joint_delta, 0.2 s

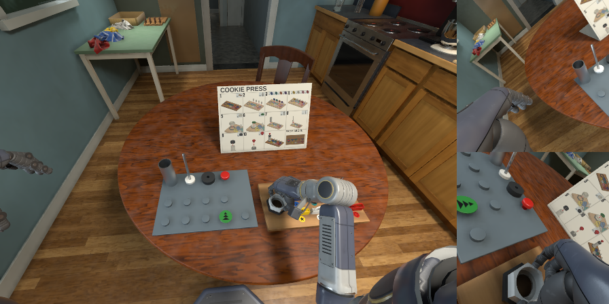R joints 64 4 -49 115 29 -89 -39, 411 -210 800, 1 1 -100, 86 52 1, 32, tips 15 15 124, 15 79 125, 6 45 63, -10 43 56, -22 42 51. L joints 96 77 -40 122 91 -104 19, 322 370 1082, 0 0 -100, -100 0 0, 96, tips 15 12 123, 21 -106 124, 4 -106 125, -13 -107 122, -28 -104 102. Torso joints 530. Base. Camera 111 -5 1391, 68 -6 -73, -8 -100 0

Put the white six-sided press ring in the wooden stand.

R503490503496496506488485t501516498i501485498m500500500r500500500l501499501 B500500500
